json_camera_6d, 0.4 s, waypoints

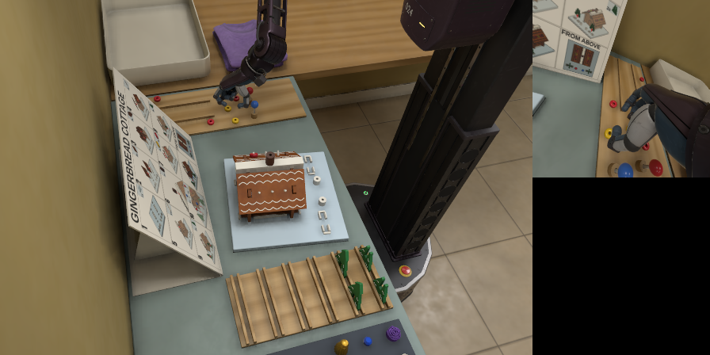R -91 -189 1197, -2 74 67, -98 -15 13, 17, tips 14 19 90, 14 60 92, 5 37 62, -8 34 55, -18 33 50. Base. Camera 1750, 5 -62 -79
{"arm": {"position": [-0.091, -0.189, 1.197], "rotation": [-0.203, 0.656, -0.727, -0.979, -0.154, 0.134], "gripper": 0.017, "thumb": [0.014, 0.019, 0.090], "index": [0.014, 0.060, 0.092], "middle": [0.005, 0.037, 0.062], "ring": [-0.008, 0.034, 0.055], "little": [-0.018, 0.033, 0.050]}, "base": [0.000, 0.000, 0.000]}

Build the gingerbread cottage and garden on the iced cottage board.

{"arm": {"position": [-0.109, -0.213, 1.253], "rotation": [-0.020, 0.775, -0.631, -0.999, -0.042, -0.020], "gripper": 0.017, "thumb": [0.014, 0.019, 0.090], "index": [0.014, 0.060, 0.092], "middle": [0.005, 0.037, 0.062], "ring": [-0.008, 0.033, 0.055], "little": [-0.017, 0.033, 0.050]}, "base": [0.000, 0.000, 0.000]}
